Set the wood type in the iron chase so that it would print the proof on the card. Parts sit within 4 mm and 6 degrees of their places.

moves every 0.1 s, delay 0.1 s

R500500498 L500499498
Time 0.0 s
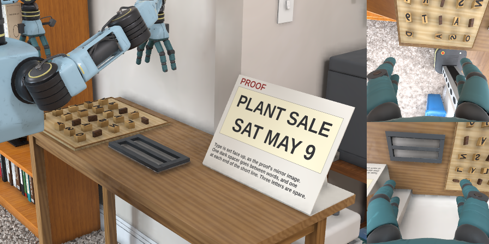C520 R479614706500600500432500573112t519434631i519566631m481566631r481434631e464572632 L373616738500600500568500427112t519566631i519434631m481434631r481566631e299572723

R500499496
R499499493
R499499482
R499499467
R499499450
R498500435
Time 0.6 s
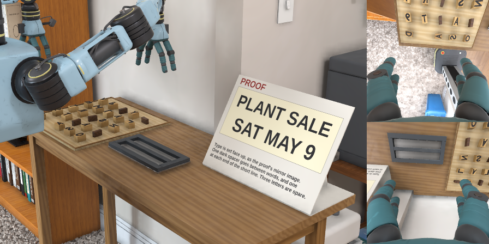C520 R478614701501600500432500573112t519434631i519566631m481566631r481434631e470569623 L373616738500600499568500427112t519566631i519434631m481434631r481566631e299572723

R497499427
R496500423
R496499422 L499500499
R496500422
R496499422
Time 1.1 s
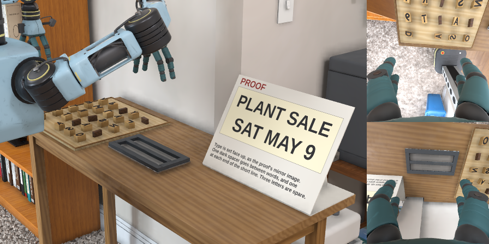C520 R478613673501600501432500573112t519434631i519566631m481566631r481434631e480568594 L373616738500600499568500427112t519566631i519434631m481434631r481566631e299572723

R496500422
R496500422
R496500423
R496500427
R497500433
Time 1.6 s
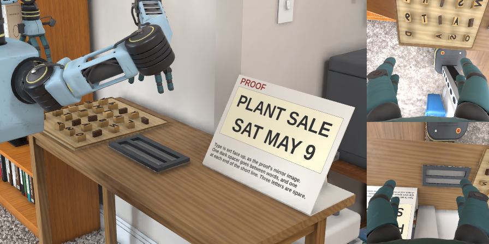C520 R477613647501600501432499573112t519434631i519566631m481566631r481434631e481574571 L373616738500600499568500427112t519566631i519434631m481434631r481566631e299572723

R497500447
R498500463
R498500479
R499499490
hold
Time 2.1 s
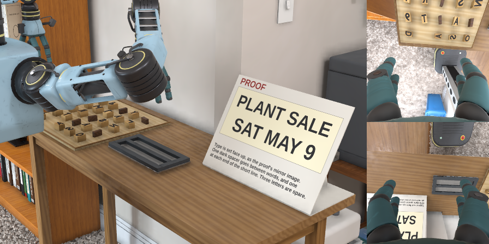C520 R476614627500600501432499573112t519434631i519566631m481566631r481434631e477582554 L373616737500600500568500427112t519566631i519434631m481434631r481566631e299572723

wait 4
R499500499
R499500498
hold
hold
R499499499
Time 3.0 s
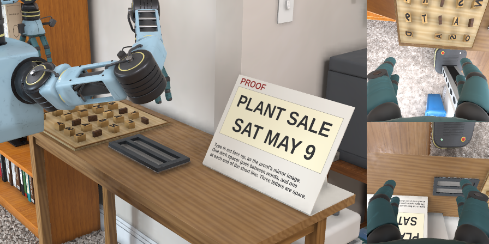C520 R476614626500600500432500573112t519434631i519566631m481566631r481434631e477583554 L373616738500600500568500427112t519566631i519434631m481434631r481566631e299572723

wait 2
L499499499
R499496499e499493499 L499495499e500495500
R500489499e499487499 L499489499e501489500
R499481499e499479499 L499481500e501480500
R499473499e500474500 L499473500e501474500
R499466499e500469501 L499466499e501468499
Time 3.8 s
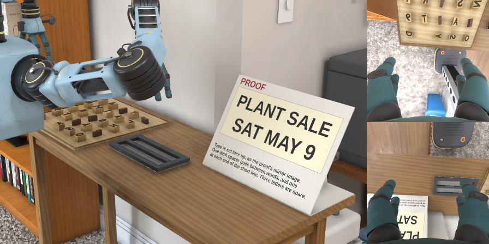C520 R476611626500600500432500574112t519434631i519566631m481566631r481434631e476580554 L373614738500600500568500427112t519566631i519434631m481434631r481566631e299569723

R500464499e500468502 L500464499e501467499
R500466500e500469501 L500466499e501468499
R499471500e500472501 L499471499e501471500
R499472500e500472501 L499472499e500472500
R499472499e500473500 L499472499e500472500
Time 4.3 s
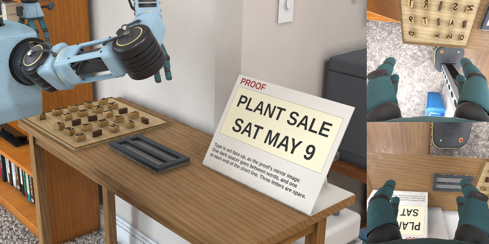C520 R476598626500600500432500574112t519434631i519566631m481566631r481434631e476568554 L373601738500600500568500427112t519566631i519434631m481434631r481566631e299557723

R499473499e500473500 L499473499e500472500
R499473499e500473500 L499473499e500472500
R499473499e500473500 L499473499e500472500
R499472499e500472500 L499473499e500472500
R499472499e500472500 L499472499e501472500
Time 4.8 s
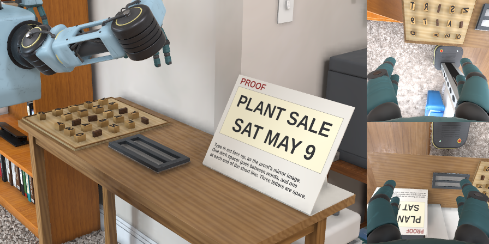C520 R476588626500600500432500574112t519434631i519566631m481566631r481434631e476558554 L373591738500600500568500427112t519566631i519434631m481434631r481566631e299547723

R499472499e500473500 L499472499e501473501
R499476499e500474499 L499476499e500474501
R499483499e500479499 L499483499e500480502
hold
hold
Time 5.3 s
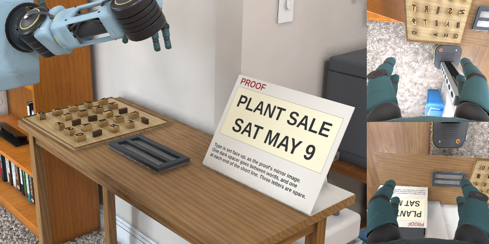C520 R476578626500600500432500573112t519434631i519566631m481566631r481434631e476546554 L373581737500600500568500427112t519566631i519434631m481434631r481566631e299536723

hold
R500499499
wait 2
B500500497
B502501487
B504503471
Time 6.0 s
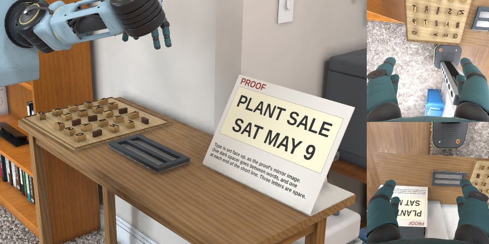C520 R476577626500600500432500574112t519434631i519566631m481566631r481434631e476546553 L373580738500600500568500427112t519566631i519434631m481434631r481566631e299536723

B506504455
B507505442
B509505433
B510506428
B510506427
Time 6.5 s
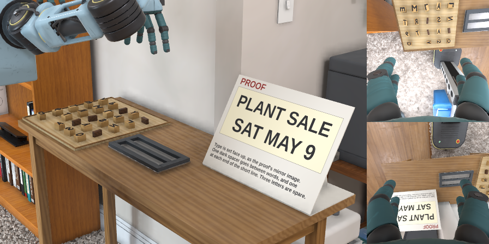C520 R477577611500600500445500584112t519434631i519566631m481566631r481434631e465546540 L394580738500600500555500416112t519566631i519434631m481434631r481566631e318535737

B509506430
L499499500 B508505437
B507505447
B505503461
B503502478
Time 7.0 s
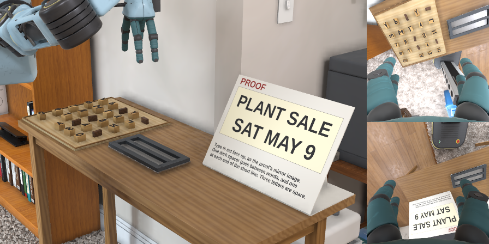C520 R474577590500600500467500594112t519434631i519566631m481566631r481434631e445546523 L423580734499600500534500406112t519566631i519434631m481434631r481566631e349535750

hold
hold
hold
hold
hold
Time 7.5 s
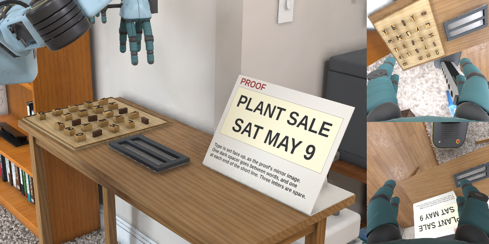C520 R473577587500600500470500596112t519434631i519566631m481566631r481434631e442546521 L427580732500600500530500405112t519566631i519434631m481434631r481566631e354535751

hold
L499500501
L498503504500501500500e498501500
L497507509500503499500e495506501
L496512514499506499500e492510502
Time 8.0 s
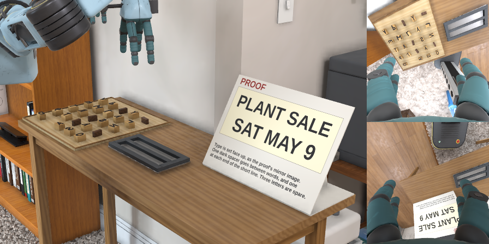C520 R473577587500600500470500595112t519434631i519566631m481566631r481434631e442546521 L427580733500600500530500405112t519566631i519434631m481434631r481566631e354535751

L495518519499509498500e489515503
L494525522499512498500e488519504
L494531523499516498500e488524505
L495537521499520498500e490526505
L497542517499524498500e493531506
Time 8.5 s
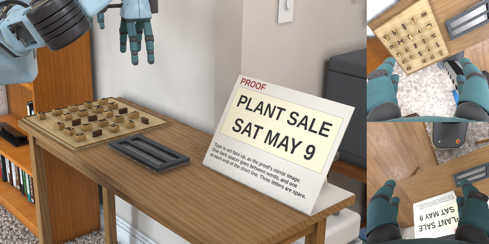C520 R473577587500600500470500595112t519434631i519566631m481566631r481434631e442546521 L426589741502600497516497401112t519566631i519434631m481434631r481566631e349544753

L499547512499528498500e497532506
L502549506499531498500e502534507
L505550501500534499500e507534508
L507548496501536499500e512529507
L509545492502537499500e514525507
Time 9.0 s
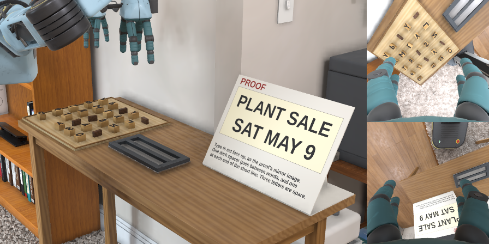C520 R473577587500600500470500595112t519434631i519566631m481566631r481434631e442546521 L427607745503600494477495403112t519566631i519434631m481434631r481566631e349556755

L509541489503537500500e517520505
L509535489504535500500e516516504
L507530490504531500500
L506524491504526500500
L504518493503521500500
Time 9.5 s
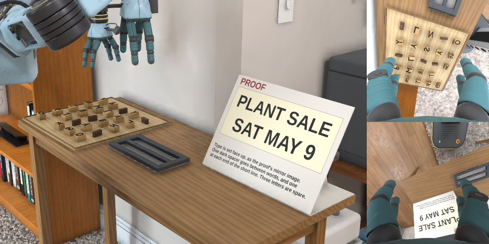C520 R473577587500600500470500595112t519434631i519566631m481566631r481434631e442546521 L430621742501600497438498421112t519566631i519434631m481434631r481566631e354562757

L503512495503515500500
L501506497502509500500
L500503498
hold
hold
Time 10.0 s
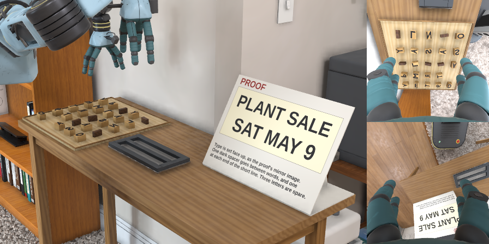C520 R473577587500600500470500595112t519434631i519566631m481566631r481434631e442546521 L431626740500600500424500436112t519566631i519434631m481434631r481566631e357564757

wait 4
L498499499
hold
hold
hold
Lt500499500i500501500m500501500r500499500
L500500502500503500500t500488500i500512500m500512500r500488500
L500503505500507500500
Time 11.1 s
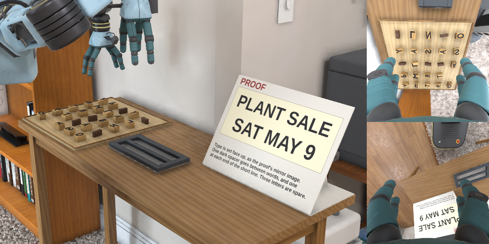C520 R473577587500600500470500595112t519434631i519566631m481566631r481434631e442546521 L431626740500600500423500436112t519566631i519434631m481434631r481566631e357564757

L501508512500518500500t500489500i500511500m500511500r500489500
L502514520501529500500t500489500i500511500m500511500r500489500
L504520529501541500500t500489500i500511500m500511500r500489500
L505524535501550500500t500489500i500511500m500511500r500489500
L506526537502555500500t500489500i500511500m500511500r500489500
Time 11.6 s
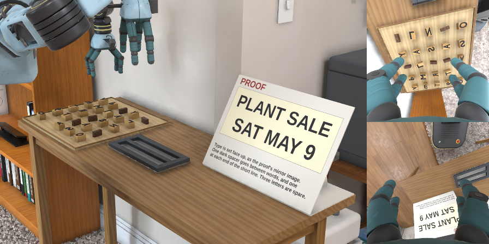C520 R473577587500600500470500595112t519434631i519566631m481566631r481434631e442546521 L432631746500600500407500464076t519545631i519453632m481453632r481547632e358565757

L506527538502558500500t500489500i500511500m500511500r500489500
L506528536502559500500t500489500i500511500m500511500r500489500
L506528535502559499500t500495500i500510500m500510500r500490500
L505528533502559499500t500496500i500505500m500505500r500495500
L505528532502559498500t500497499i500502499m500502499r500498499
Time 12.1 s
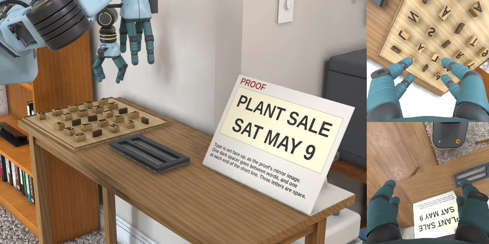C520 R473577587500600500470500595112t519434631i519566631m481566631r481434631e442546521 L435641759500600501405500532049t519532632i519466632m481466632r481533632e360568757

L504528531502559499500t500492498i500508498m500508498r500492498
L503527530502559498500t500499500i500502500m500502500r500498500
L501528529502559498500
L500528529501559498500
L498528529501559498500i500499500m500499500r500501500
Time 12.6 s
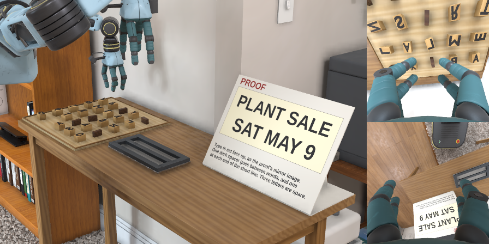C520 R473577587500600500470500595112t519434631i519566631m481566631r481434631e442546521 L436652772503600501456501590040t519528631i519471631m481471631r481528631e363573757

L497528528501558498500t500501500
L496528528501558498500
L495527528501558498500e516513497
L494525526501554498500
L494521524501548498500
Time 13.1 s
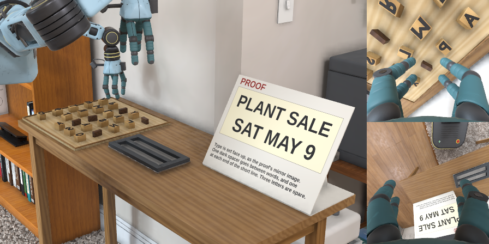C520 R473577587500600500470500595112t519434631i519566631m481566631r481434631e442546521 L435664784505600497540501592043t519530631i519471631m481471631r481529631e369579756

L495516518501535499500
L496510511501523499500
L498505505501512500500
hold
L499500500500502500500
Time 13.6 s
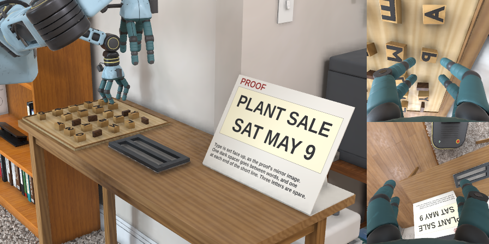C520 R473577587500600500470500595112t519434631i519566631m481566631r481434631e442546521 L434670790505600495572500569043t519530631i519471631m481471631r481529631e373582755

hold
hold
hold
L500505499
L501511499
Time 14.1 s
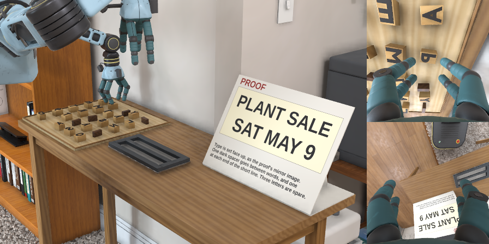C520 R473577587500600500470500595112t519434631i519566631m481566631r481434631e442546521 L434670790505600495573500568043t519530631i519471631m481471631r481529631e373582755

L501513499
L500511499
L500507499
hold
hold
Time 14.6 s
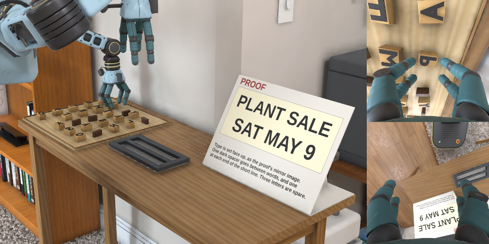C520 R473577587500600500470500595112t519434631i519566631m481566631r481434631e442546521 L434674790505600495573500568043t519530631i519471631m481471631r481529631e375585754

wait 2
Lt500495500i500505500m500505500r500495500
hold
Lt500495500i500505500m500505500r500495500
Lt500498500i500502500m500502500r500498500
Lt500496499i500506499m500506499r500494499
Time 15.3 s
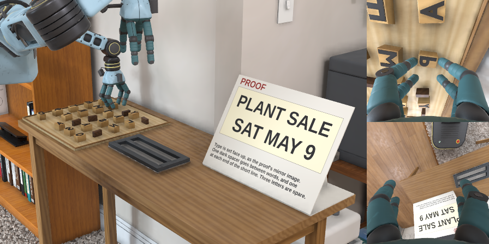C520 R473577587500600500470500595112t519434631i519566631m481566631r481434631e442546521 L434675790505600495573500568034t519525631i519475631m481475631r481525631e375585754

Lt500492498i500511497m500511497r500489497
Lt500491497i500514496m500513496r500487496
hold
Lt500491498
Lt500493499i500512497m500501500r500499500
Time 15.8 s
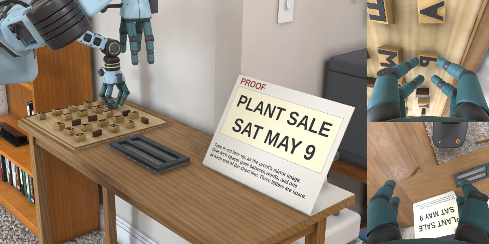C520 R473577587500600500470500595112t519434631i519566631m481566631r481434631e442546521 L434674790505600495573500568029t519522630i519477631m481488628r481512628e375585754

L499496499i500511497m500499501r500501501
L499490499t500494499i500509498m500497502r500503502
L501480496500497500500t500496499i500507499m500496502r500504502
L505470491500493500500t500497499i500506499m500495502r500505502
L513469478500483501500i500505499m500495501r500505501
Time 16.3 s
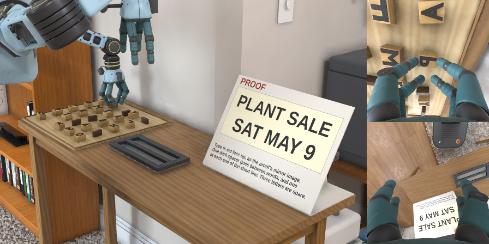C520 R473577587500600500470500595112t519434631i519566631m481566631r481434631e442546521 L435671789505600495572500569030t519522631i519476631m481485629r481514629e373583755

L522476462499470501500t500498500i500504499m500495501r500505501
L530486447498457501500
L536494436497448501500i500505499m500499500r500501500
L538497431497443501500t500496499i500506499m500501500r500499500
L539499428496441501500
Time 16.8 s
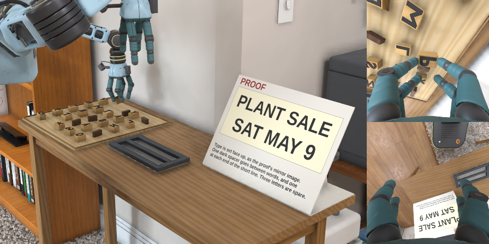C520 R473577587500600500470500595112t519434631i519566631m481566631r481434631e442546521 L445664773505600496533502594031t519523631i519476631m481481630r481519630e374582755

L537499428496440500500e523513493
L536499428496440499500t500497499i500505499
L534499427497440499500m500499500r500501500
L532499426497440499500t500498499i500504499m500498500r500502500
L531499425497440498500
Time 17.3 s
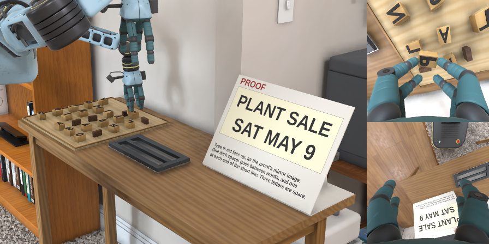C520 R473577587500600500470500595112t519434631i519566631m481566631r481434631e442546521 L458664748508600497463505593031t519523631i519476631m481482630r481518630e381586753

L530499425497440497500t500497500i500506499m500501500r500499500
L529499423497440497500t500494499i500509498m500504499r500495499
L529499422497439496500t500492498i500512496m500507498r500493498
L528499420498439496500t500493498i500510497m500505499r500495499
L528499419499439496500t500495499i500508498m500501500r500500499e545525452
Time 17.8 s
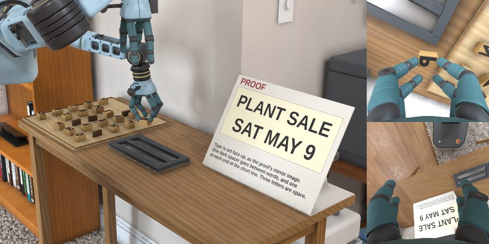C520 R473577587500600500470500595112t519434631i519566631m481566631r481434631e442546521 L471664719511599501408509538030t519523631i519477631m481483629r481516629e394596744

L527500417499440496500t500497499i500506498m500497501r500503501e547523444
L528501416500440496500i500505499m500495501r500505501
L527503418500443496500t500498499i500504499m500495501r500505501
L525506423501447497500t500498500r500504501
L519507437501457497500t500496499i500506498m500500501r500500501
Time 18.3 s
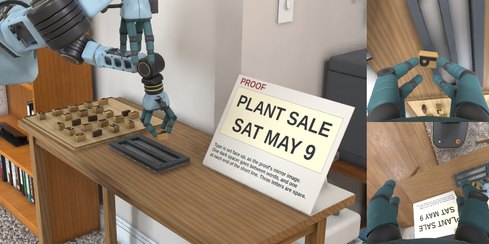C520 R473577587500600500470500595112t519434631i519566631m481566631r481434631e442546521 L483665685510599511413513453031t519523631i519476631m481481630r481519630e415606716

L512506456501470498500t500493499i500510498m500505499r500495499
L506504475501483498500t500493498i500511497m500506498r500494498
L502502489500492498500i500509498m500504499r500496499
Lt500496499i500507498m500499500r500501500
Lt500497500i500506499m500496501r500503501
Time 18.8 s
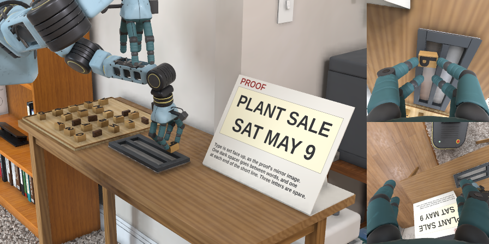C520 R473577587500600500470500595112t519434631i519566631m481566631r481434631e442546521 L488667670507599515434516427030t519522631i519476631m481485629r481515629e420607703

Lt500498500i500505499m500495501r500504501
L499500501500500500500i500504499m500496501r500504501
Lt500498499i500503499m500497501r500504501
hold
Li500504499r500501500
